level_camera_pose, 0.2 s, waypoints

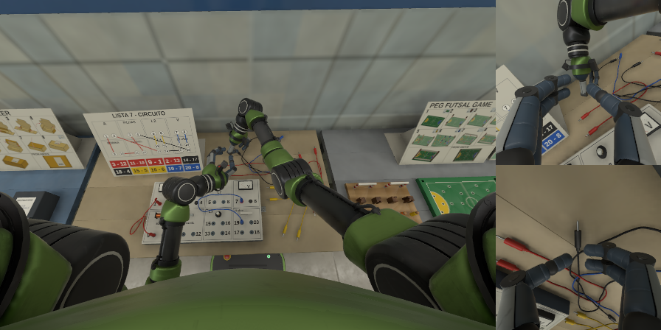R -41 786 498, 0 100 0, 72 0 69, 15, tips 0 -17 129, 12 16 131, -12 16 131. L -82 608 363, 23 33 92, 78 50 -38, 23, tips 0 21 145, 12 -19 146, -12 -19 147. Base. Head 0 62. Camera 825, 0 88 47, 100 0 0
R490697375500600500572500569015t500500500i500500500m500500500 L480652341523533592578550462023t500500500i500500500m500500500 B500500500 E500500

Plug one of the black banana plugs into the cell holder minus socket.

R488701376500600500576500565016
